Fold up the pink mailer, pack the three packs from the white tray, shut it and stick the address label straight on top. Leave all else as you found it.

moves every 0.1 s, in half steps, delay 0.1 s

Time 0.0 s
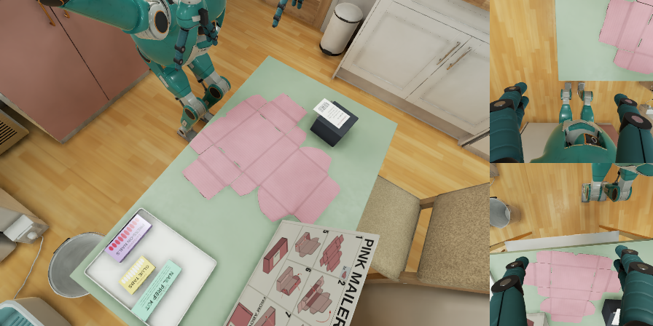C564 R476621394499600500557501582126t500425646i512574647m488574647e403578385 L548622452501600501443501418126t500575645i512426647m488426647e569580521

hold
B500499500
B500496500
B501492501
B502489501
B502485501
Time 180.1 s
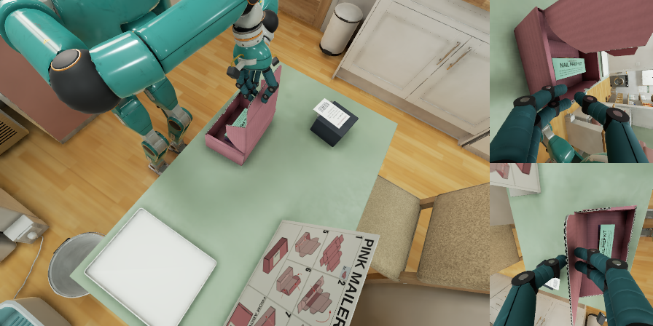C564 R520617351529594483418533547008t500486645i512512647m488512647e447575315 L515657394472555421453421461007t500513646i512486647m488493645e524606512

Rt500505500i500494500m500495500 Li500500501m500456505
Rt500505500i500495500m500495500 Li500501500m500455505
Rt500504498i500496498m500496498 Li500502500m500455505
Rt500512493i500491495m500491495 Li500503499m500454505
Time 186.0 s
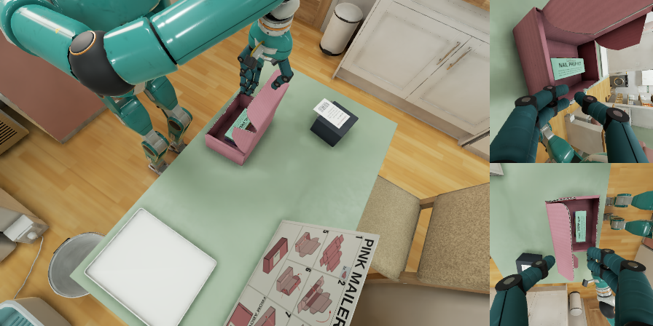C564 R521604355505599514414497551048t500467645i512532646m488532646e453572322 L515657394472555421453421461007t500513646i512488647m488490646e524606512

hold
R504502499500500502500 L500524502
L500512502
L500498502
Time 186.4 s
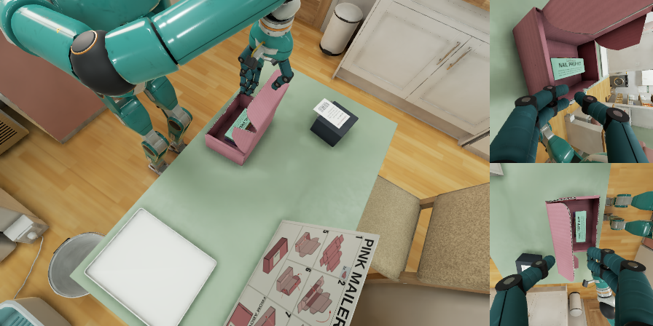C564 R521604355504599514414496551048t500467645i512532646m488532646e453572322 L515656394472555421453421461008t500513646i512488647m488489646e524606512

L501488502
L509482504502500500500m500463502
L538486524507500506500m500471501
L564490540511500515500m500482500
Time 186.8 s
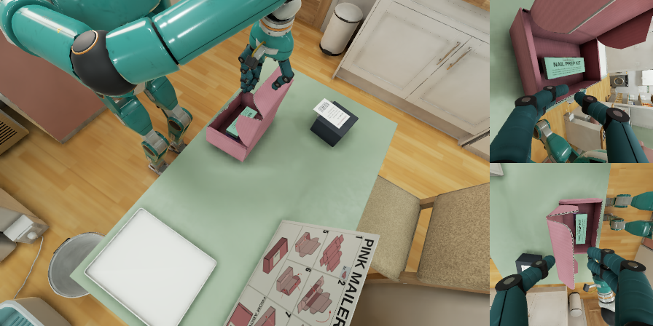C564 R521604355504599514414496551048t500467645i512532646m488532646e453572322 L517651396471557423454421459021t500513646i512488647m488462651e524602514

L585498516516500520500m500493500
L594502478518500521500m500501500
L597506456516502518500m500510500e538526410
L596510451513504515500m500512499e534522403
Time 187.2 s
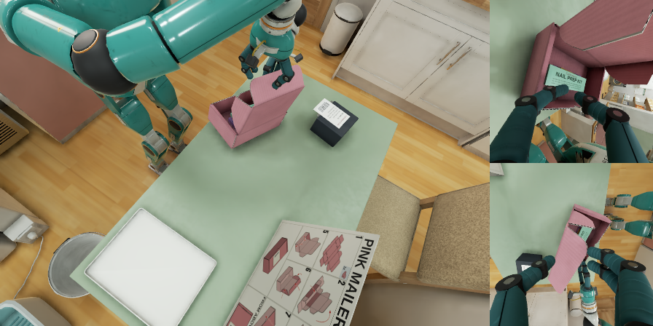C564 R521604355504599513414496551048t500467645i512532646m488532646e453572322 L537651395462561430466421449022t500513646i512488647m488460651e529606503

L593508448506506508500m500517498
L585510445501510502500m500521496
L559514434498512500500m500518496
L527522424496512501500m500513497
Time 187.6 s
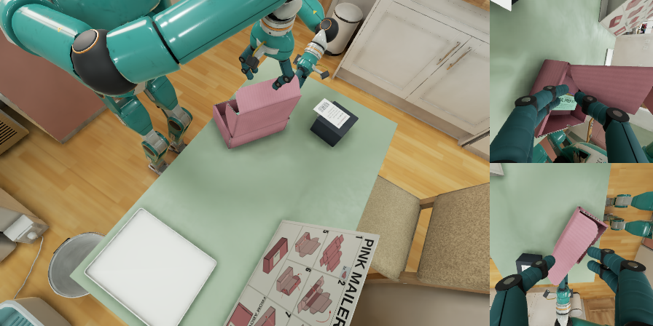C564 R521604355504599513414496551048t500467645i512532646m488532646e453571322 L553652385455560434466420450013t500513646i512488647m488479649e533610485

L492528424495512505500
L470528427492514506500
L459528432492514506500t500501500
L454526435492514506500
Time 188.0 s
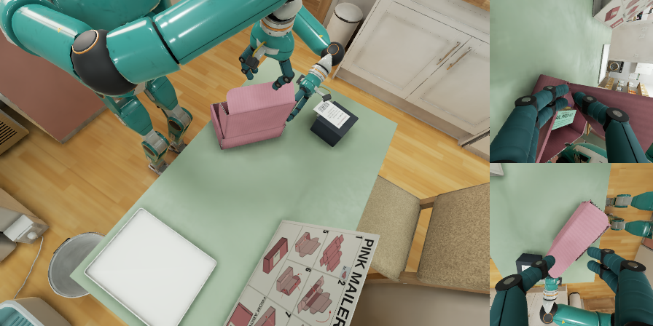C564 R521604355504599513414496551048t500467645i512532646m488532646e453571322 L550657368445555437465417458007t500512645i512488647m488489646e532615462

L453526441493514504500
L454526452495510503500m500493503
L470520472498506501500m500489505
Lm500484506
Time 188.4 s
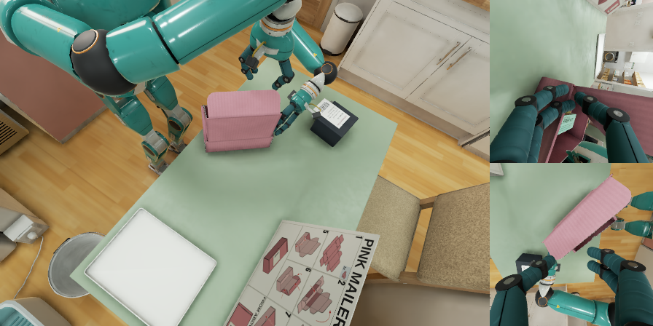C564 R521604355504599514414496551048t500467645i512532646m488532646e453572322 L540660357438550440464413465002t500513646i512488647m488500641e528618448

Lm500480508
Lm500477508
L502510500m500475509
L506504501m500472509
L510498502m500470509
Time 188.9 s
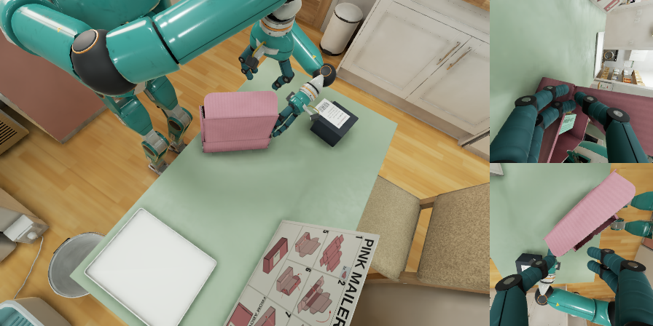C564 R521604355504599514414496551048t500467645i512532646m488532646e453572322 L540660357437550440464413466003t500513645i512488647m488499642e528618446

L514494503m500470509
L517492504m500471507
L522492511m500473506
L524490518m500475505
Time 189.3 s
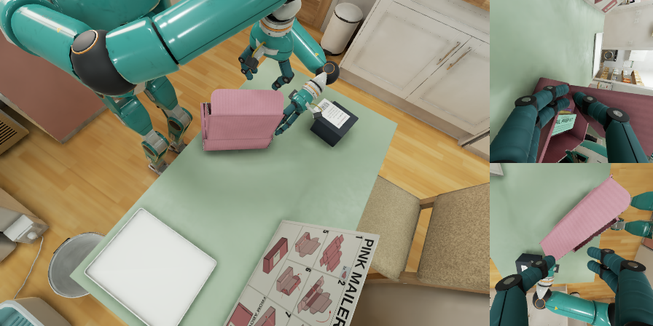C564 R521604355504599514414496551048t500467645i512532646m488532646e453572322 L542657357437550440464413466009t500512645i512488647m488485648e528616446

L526484521m500495501
L525480523501500496500m500515497
L517486533500504482500m500520496
L508492543500510465500m500516496
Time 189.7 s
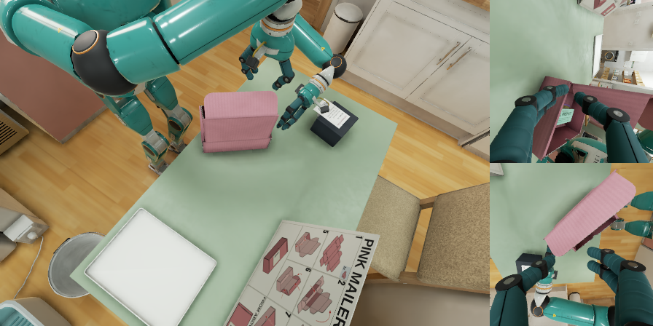C564 R521604355504599514414496551048t500467645i512532646m488532646e453572322 L547654362439552441461415465014t500513645i512488647m488476650e530613450

L504496552502512457500
L502496552503512455500t500504500i500496500m500499499
L497494547501512455500t500512500i500488500m500490499
L490496543501514455500
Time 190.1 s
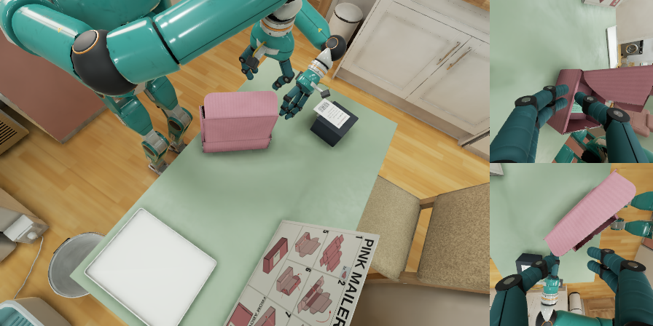C564 R521604355504599514414496551048t500467645i512532646m488532646e453572322 L548653371451568445437429468010t500514646i512487647m488487647e534609464

L483498535503514455500m500492500
L478498530503512455500e503462554
L474498529503512455500e500460549
L473500526502512457500
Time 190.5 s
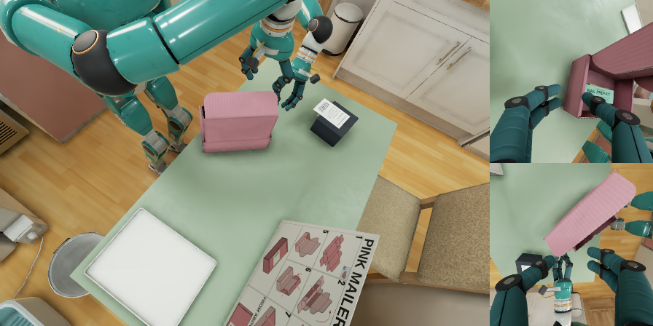C564 R521604355504599514414496551048t500467645i512532646m488532646e453572322 L545653380475583450412459476031t500525646i512476647m488477647e535600481

L464502512501512463500
L455506497501510469500
L453506491503508472500
L453506489502508474500
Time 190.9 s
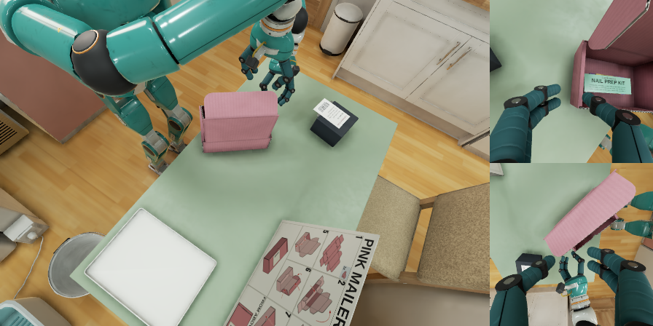C564 R521604355504599514414496551048t500467645i512532646m488532646e453572322 L537653382495588452403485483032t500525646i512476647m488476647e535596484

L471504493500506484500
L490502498499502494500
L500500500
hold
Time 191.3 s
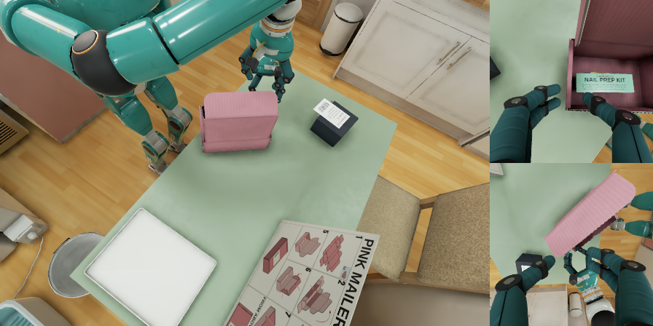C564 R521604355504599514414496551048t500467645i512532646m488532646e453572322 L532654381503588453401496486032t500525646i512476647m488476647e535596483

L500504498
L503526497
L505550495500502500500
L505556495
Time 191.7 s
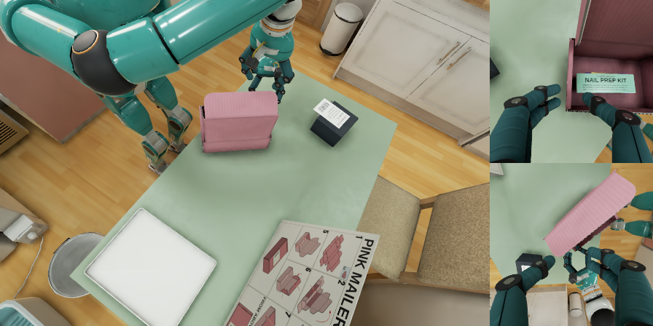C564 R521604355504599514414496551048t500467645i512532646m488532646e453572322 L533656380503588453401496486032t500525646i512476647m488476647e535597482

L500546498
L500524500
L500506500
hold
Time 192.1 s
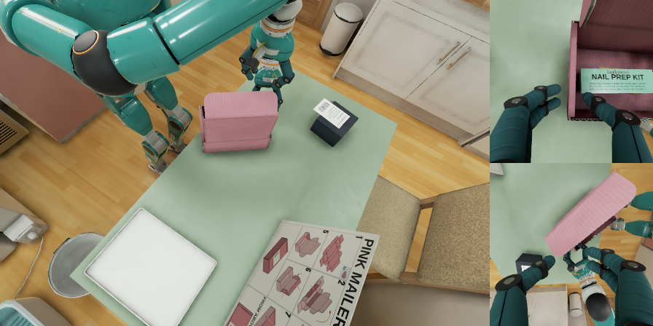C564 R521604355504599514414496551048t500467645i512532646m488532646e453572322 L533665380502588453401495487032t500525646i512476647m488476647e535602481

Lt500496500i500504500m500504500
Lt500495500i500505500m500505500
Lt500495500i500505500m500505500
Lt500495500i500505500m500505500
Lt500495500i500505500m500505500
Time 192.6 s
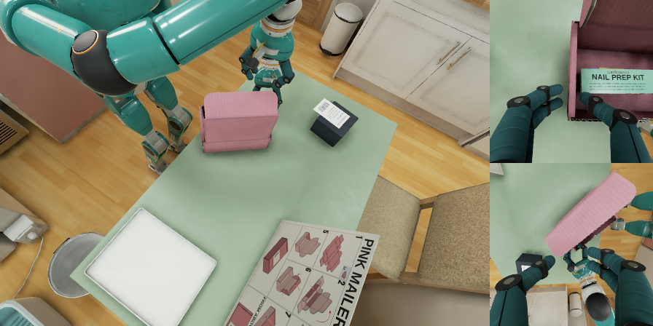C564 R521604355504599514414496551048t500467645i512532646m488532646e453572322 L533665380502588453401495487024t500521645i512480647m488480647e535602481

Lt500495500i500505500m500505500
Lt500495500i500505500m500505500
Lt500495500i500505500m500505500
Lt500495500i500505500m500505500
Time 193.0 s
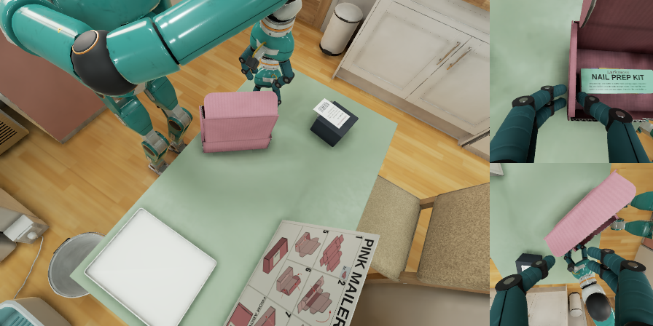C564 R521604355504599514414496551048t500467645i512532646m488532646e453572322 L533665380502588453401495487012t500515645i512485647m488486647e535602481

Lt500495500i500505500m500505500
Lt500499499i500501499m500502499
Lt500491496i500507497m500508497
Lt500482491i500513494m500514494
Lt500477487i500518492m500518491
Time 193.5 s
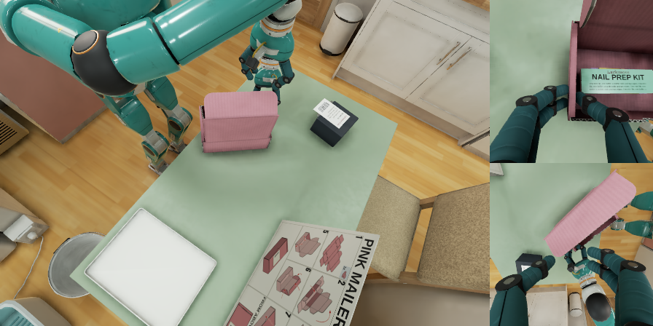C564 R521604355504599514414496551048t500467645i512532646m488532646e453572322 L533665380502588453401495487006t500512646i512489646m488489647e535602481

Li500517492
L500500500t500478488i500517492m500518491
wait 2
L494500507500492500500
L490500514500482500500
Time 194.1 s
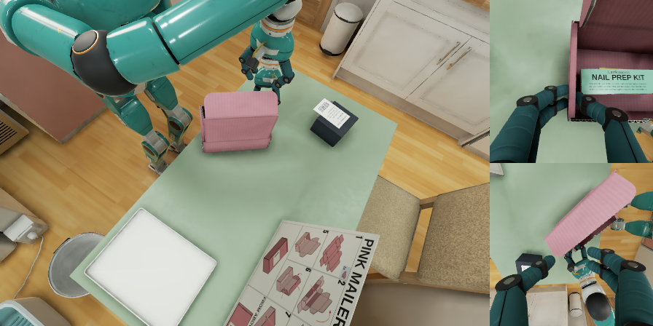C564 R521604355504599514414496551048t500467645i512532646m488532646e453572322 L533665380503588453401496486004t500511645i512490646m488490646e535602481

L491500518500478500500
L491500518500480502500
L488500518500480502500
L486500515502480500500e501496506
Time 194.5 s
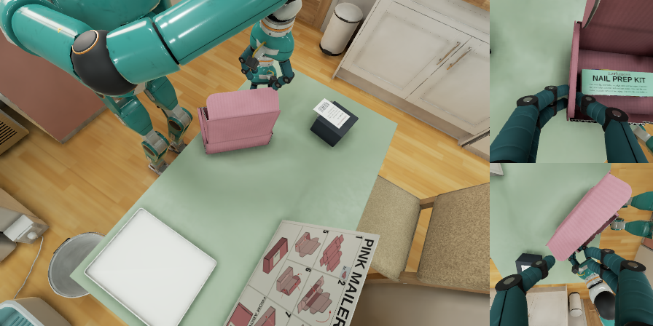C564 R521604355504599514414496551048t500467645i512532646m488532646e453572322 L531665384510588454405495470004t500511645i512490646m488489646e534603485

L486500515502480500500e500496502
L488500516500480500500e499500504
L488500514500480500500
L487502513500480502500
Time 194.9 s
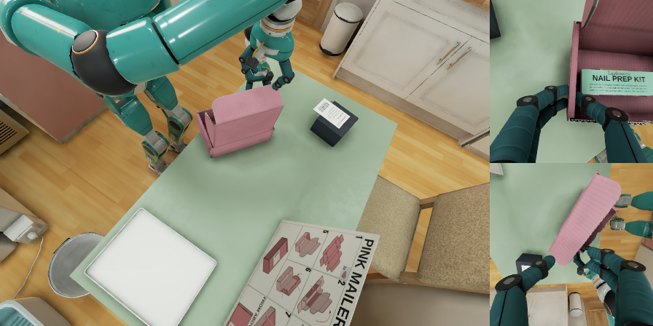C564 R521604355504599514414496551048t500467645i512532646m488532646e453572322 L528665387517588456410496457004t500511645i512490646m488489646e534602485

L485500513500480502500
L485500513500478500500
L485500511500478500500
L483500510500480500500
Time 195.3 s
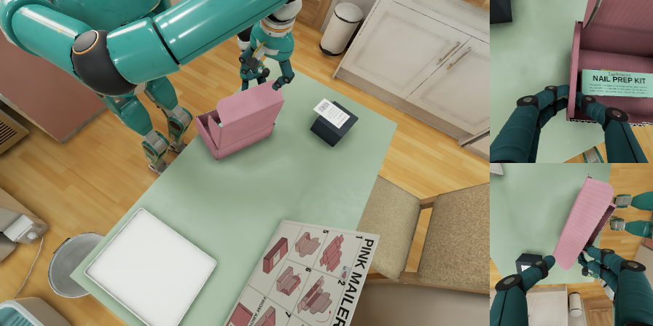C564 R521604355504599514414496551048t500467645i512532646m488532646e453572322 L525665390523588459417496444004t500511645i512490646m488489646e534604485

L483500510500480500500
L484500508500480502500
L484500508501480502500
L482502508502480500500
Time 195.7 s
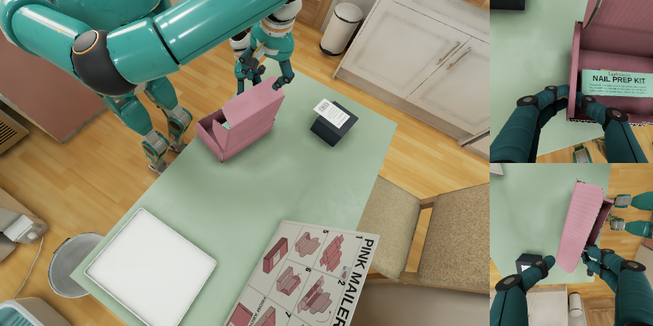C564 R521604355504599514414496551048t500467645i512532646m488532646e453572322 L522665392529588463427495432004t500511645i512490646m488489646e534606483

L482502506500480500500
L482502506500480500500
L482502506500480500500
L481502504500480500500
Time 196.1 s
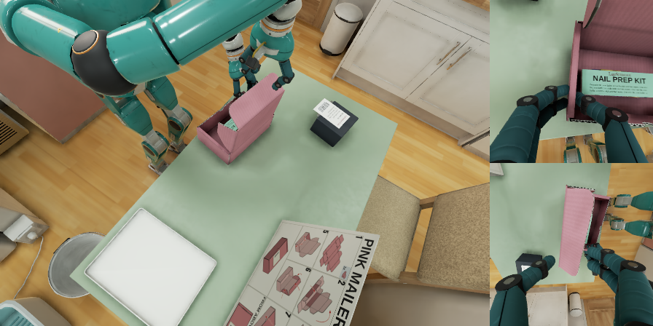C564 R521604355504599514414496551048t500467645i512532646m488532646e453572322 L518665394535588467438496422004t500511645i512490646m488489646e534609479

L483502504500478500500
L483502504500480502500
L489502502500488502500
R500500500
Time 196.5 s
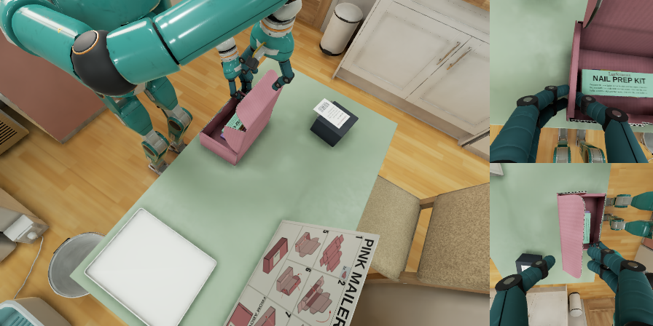C564 R521604355504599514414496551048t500467645i512532646m488532646e453572322 L515665395539588473450495413004t500511645i512490646m488489646e534613473

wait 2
Lt500489495i500508497m500510496
Lt500501500i500501500m500501500
Lt500502500i500499500m500499500
Lt500502500i500497500m500497500
Lt500503500i500496500m500496500
Lt500508500i500491500m500492500
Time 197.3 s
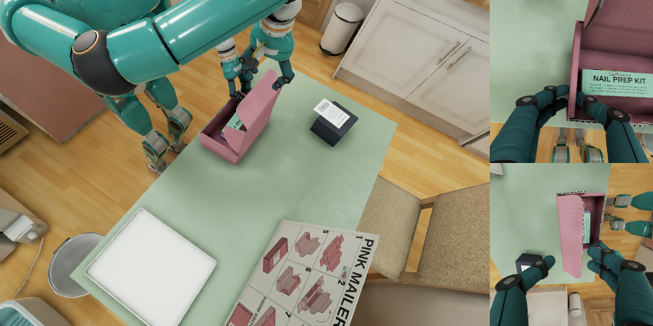C564 R521604355504599514414496551048t500467645i512532646m488532646e453572322 L515665395539588473450495413008t500513645i512489646m488487647e534613473

Lt500511500i500490500m500490500
Lt500508500m500493500
hold
hold
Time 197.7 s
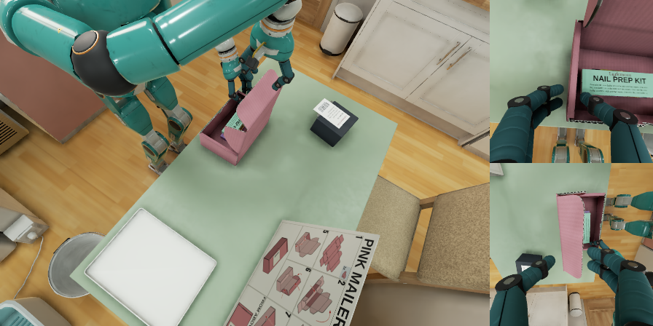C564 R521604355504599514414496551048t500467645i512532646m488532646e453572322 L515666395539588473450495413027t500523645i512479646m488478647e534613473

Li500499500
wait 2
L498476501
L497452503
L495444503
